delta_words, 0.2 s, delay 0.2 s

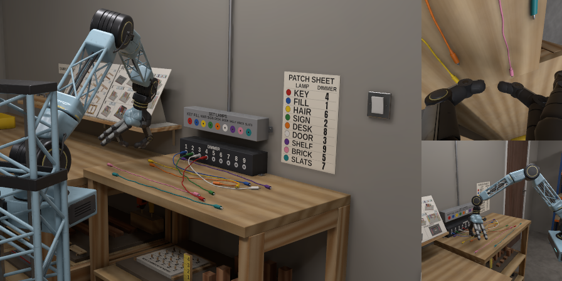R -330 486 2380, -24 96 15, -92 -18 -36, 23, tips 0 -24 158, 30 125 157, 0 22 160, -30 125 157. Base. Camera 573, 0 19 98, 100 -1 0

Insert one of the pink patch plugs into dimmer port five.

R left 82 down 15 near 8 tipaway 3 ccw 18 tipright 5 close 1t500500500i500500500m500500500r500500500 B500500500
